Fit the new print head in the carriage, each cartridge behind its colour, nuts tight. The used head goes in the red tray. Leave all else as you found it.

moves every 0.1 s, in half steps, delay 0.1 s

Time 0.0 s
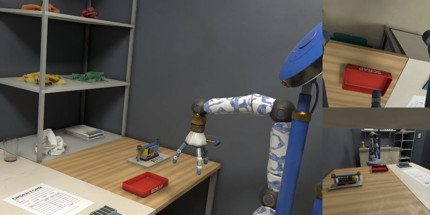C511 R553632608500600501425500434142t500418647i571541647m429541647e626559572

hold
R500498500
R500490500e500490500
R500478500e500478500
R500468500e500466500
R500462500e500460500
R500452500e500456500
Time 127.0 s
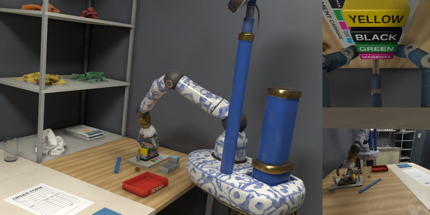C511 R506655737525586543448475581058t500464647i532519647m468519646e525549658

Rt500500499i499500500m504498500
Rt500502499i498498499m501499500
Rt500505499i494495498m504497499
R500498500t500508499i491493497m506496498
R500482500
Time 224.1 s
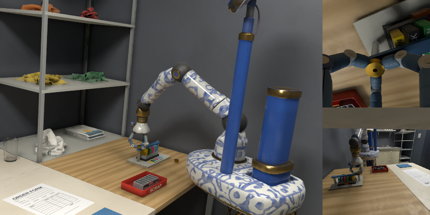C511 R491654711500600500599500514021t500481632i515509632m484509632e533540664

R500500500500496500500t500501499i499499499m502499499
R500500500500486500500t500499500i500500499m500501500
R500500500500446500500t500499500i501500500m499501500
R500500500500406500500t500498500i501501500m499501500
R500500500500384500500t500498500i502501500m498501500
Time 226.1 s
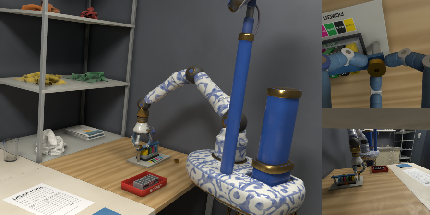C511 R491654711500600500408500460029t500477632i519511632m481511633e553543688

R500500500499380502500
R500500500499380502500
R500500500500380500500
R500498500502380501500
R500500500500380500500
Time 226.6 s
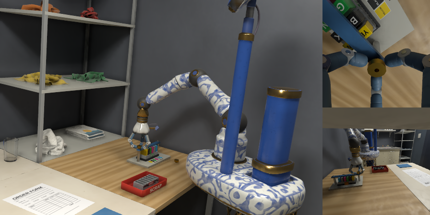C511 R491653711500600500493500400029t500477632i519511632m481511633e558548694

R500500500500388500500
R500500500500428500500e515518517
R501498498499472502500
R501500498
R500500500500500500500
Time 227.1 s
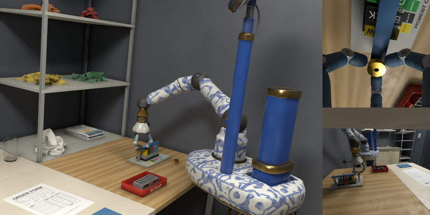C511 R491653711500600500563500422029t500477632i519511632m481511633e561552699

Rt500503500i498499500m503498499
R500500500500502500500t500505500i496498500m505497499
Rm505497500
R500500500500506500500t500504500i496498500m499500500
R502500501500516500500t500500499i498499499m502499498
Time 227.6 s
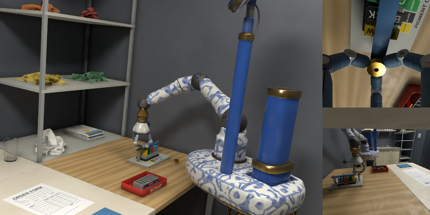C511 R491654711500600500563500422023t500481633i517510632m483510633e561552699

R502500501500552500500t500502498i495498497m506496496
R500500500500594500500t500503497i494497496m508495495
R500500500500616500500
R500498500501620498500t500504497i493497496
R500498500501620498500t500505497m508494495
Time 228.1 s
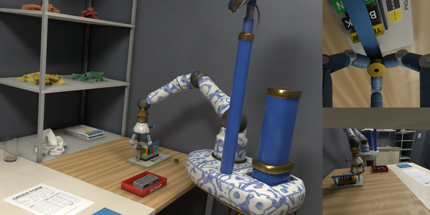C511 R491654711500600500499500400021t500481632i516508632m484510632e558548694

R500498500500620500500i492497495
R500498500500620500500
R500498500498620499500
R500498500500620500500e481488478
R500498500500620500500m507494495
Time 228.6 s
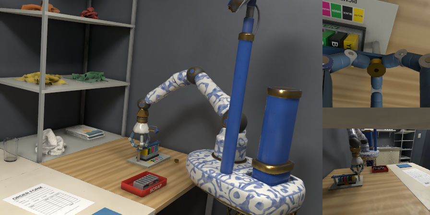C511 R491654711500600500417500445021t500481631i516508632m484510632e553544689

R500498500500620500500
R502500501498620499500
R502500501498620499500
R501498503501620498500
R502498501501620498500
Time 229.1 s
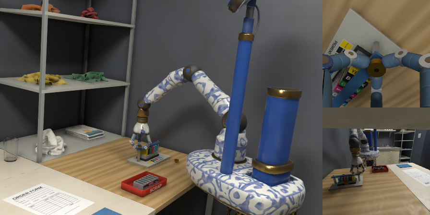C511 R491654711500600500412500548021t500481631i516508631m485509632e548541682

R502500501500620500500
R502500501500620500500
R502498501500620500500
R502498501500620500500
R502500501500620500500e480500475
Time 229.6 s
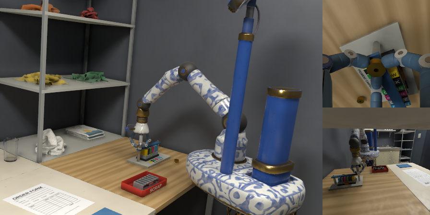C511 R491654711500600500513500599021t500481632i516508631m484509632e540539672

R502500501501620498500
R502500501501620498500t500506497i491499496m506494496
R502500501500620500500
R502498501500612500500
R502498501500572500500
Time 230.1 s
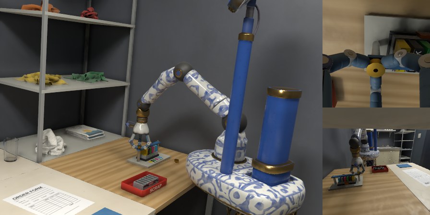C511 R491654711500600500593500535021t500481632i515508631m483508632e534540665

R500500500500528500500
Rt500505498i495498497m507496496
Rt500506497i494498496m508495495
Rt500504497i495498497m507496496
R502500501500496500500t500501499i498499499m502499499
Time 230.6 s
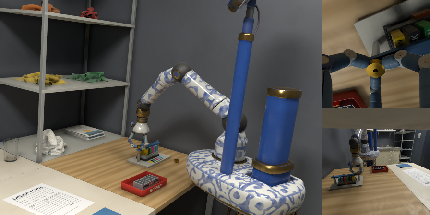C511 R491654711500600500599500514021t500481632i515509631m483508632e534540664

R502500501500486500500t500499500i500501500m499500500
R500500500500448500500t500499500i501501500
R500500500500406500500t500498500i502501500m499501500
R500500500500384500500m499502500
R500498500500380500500
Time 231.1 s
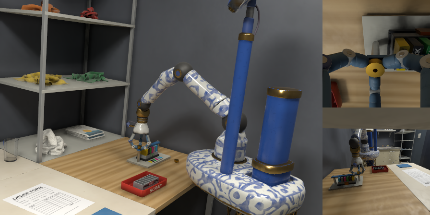C511 R491654711500600500575500566026t500478632i517510632m481509633e537540668

R500498500500380500500
R500498500499380502500e528498538
R500500500499380502500i501501500
R500500500500380500500i501501500
R501500498500380500500i501501500
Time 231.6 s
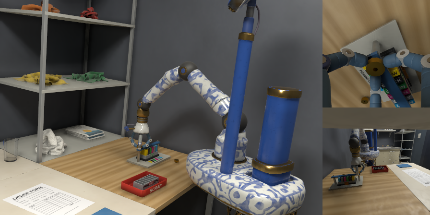C511 R491654711500600500487500599027t500478632i518510632m480510633e542539675

R500498500500380500500
R500500500500380500500m500501500
R500500500500380500500
R501500498498380499500i501500501
R501498498498380499500t500500501
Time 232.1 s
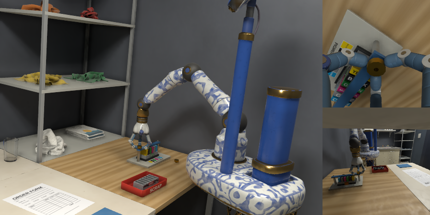C511 R491654711500600501406500535028t500478632i519511632m480511633e547540682

R500500500499378502500
R500500500499380502500
R500500500500380500500
R500500500500380500500e524520530
R500500500500380500500
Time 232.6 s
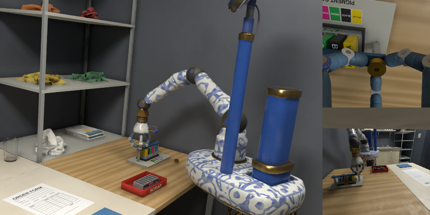C511 R491654711500600500426500433029t500478633i519511633m480511633e553544689

R502498501499380502500
R500500500499380502500
R500500500500380500500
R500500500502380501500
R498500499501388503500
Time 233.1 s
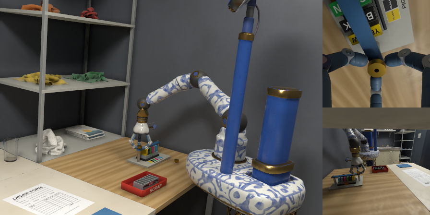C511 R491654711500600500525500403029t500478633i519511633m480511633e559549696

R500500500500428500500
R500498500500472500500
hold
hold
Rt500503500i497499500m503499500
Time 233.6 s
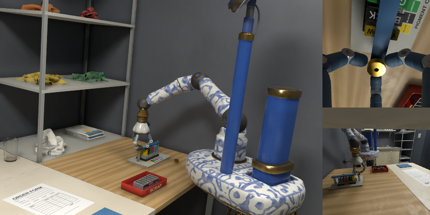C511 R491654711500600500563500422029t500478633i519511633m480511633e561552698

R500500500500502500500t500505500i495497500m505498500
R500500500500506500500t500505500
R500500500500516500500t500504500i499500500m501500500
R500500500500552500500t500500499i497499498m503498498e496496495
R501502498500594500500t500502497i493497495m506496495
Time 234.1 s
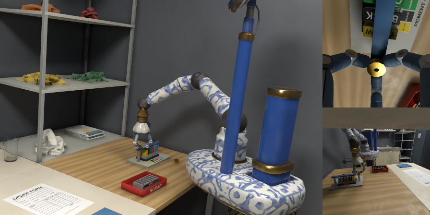C511 R491654711500600500549500413023t500482633i517510633m483511633e560551698

R501502498500616500500t500505495i490495493m509493493
R500500500498620499500i490495494
R499498502498620499500t500505497m508494495
R499498502501620498500i491496495
R499498502501620498500
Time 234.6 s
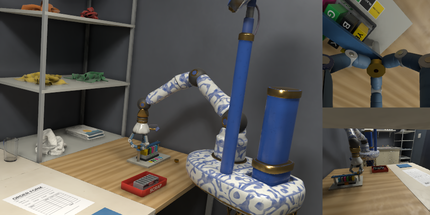C511 R491654711500600500447500415021t500482631i516508632m484510632e555546692

R499498502500620500500
R499498502500620500500e483486479
R499498502500620500500
R501498503500622500500
R501498503501622498500
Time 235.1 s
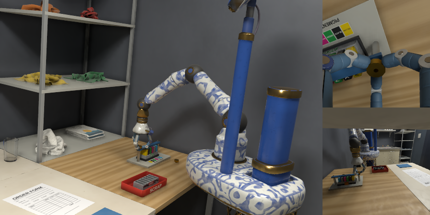C511 R491654711499600500400499507021t500482632i517508632m484509632e550542685

R502500501499620497500i490498495
R502498501498620499500
R502498501500620500500
R503500502500620500500
R503500502500620500500
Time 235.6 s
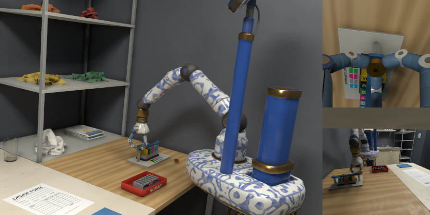C511 R491654711500600500450500587021t500482632i516509632m484509632e545540679

R502500501501620498500
R502500501501620498500
R502500501500620500500e482500476
R502500501500620500500
R502500501500620500500
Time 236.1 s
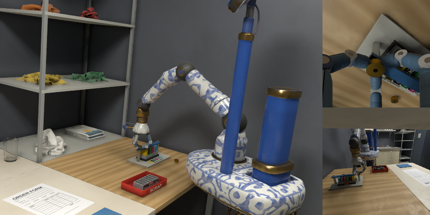C511 R491654711500600500553500585021t500481632i516508632m484509632e539539671

R503500499501620498500
R503498499500612500500
R500498500500572500500
R500500500500528500500
hold
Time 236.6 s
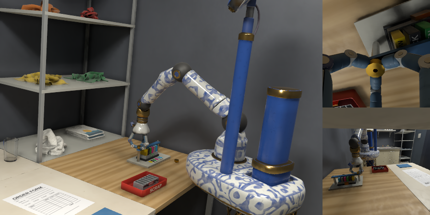C511 R491654711500600500599500514021t500481632i515509632m483509632e534540665

Rt500504498i494499497m505496497
Rt500503499i495499498m504497498
R500498500500496500500t500501499i498500499m502499499
R500498500500486500500t500499500i501500500m501500500
R501500498500448500500t500499500m500501500
R501500498500406500500t500498500i501501500m499501500
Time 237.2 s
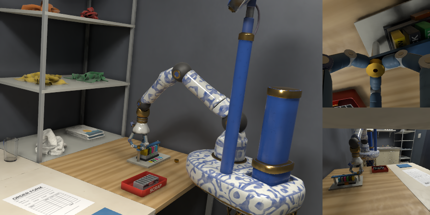C511 R491654711500600500597500522023t500480632i516509632m482509633e535540666

R502500501500384500500t500498500i502501500m498501500
R502500501500380500500m498501499
R500500500500378500500m499500499
R500498500499378502500
R500498500499380502500
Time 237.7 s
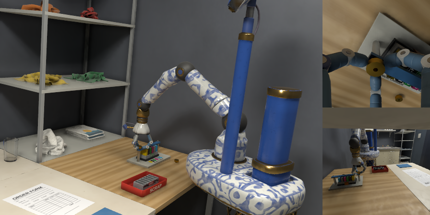C511 R491654711500600501540499592027t500478632i518510633m481510632e539539671

R500498500500380500500m500501501
R500500500500380500500i501501500e526506536
R500500500500380500500
R502500501499380502500
R500500500500380500500
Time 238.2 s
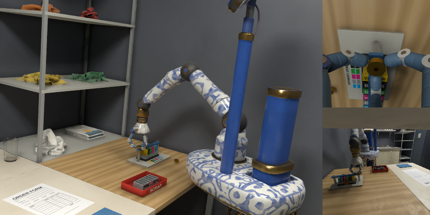C511 R491654711500600501429499570029t500478632i519511633m480511633e547540681

R500500500500380500500
R500500500500380500500
R500500500500380500500
R500500500498380499500
R500498500500380500500
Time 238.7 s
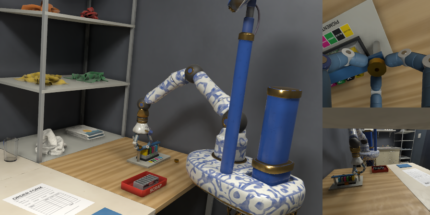C511 R491654711500600501402500480029t500478632i519511633m480511633e551543687

R501500498499380502500
R501500498499380502500
R500500500500380500500
R500500500500378500500
R500498500500378500500e521524526
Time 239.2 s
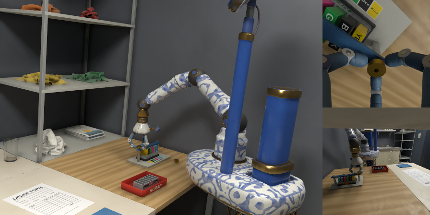C511 R491654711500600500483500402029t500478632i519511633m480511633e558548695

R500500500499380502500
R500500500501380503500
R500500500502380501500
R500500500500388500500
R500500500500428500500
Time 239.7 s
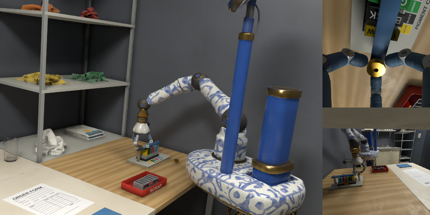C511 R491654711500600500572500431029t500478632i519511633m480511633e562553699

R500500500500472500500
hold
hold
Rt500503500i498498500m503499500
R500498500500504500500t500505500i496497500m504498500
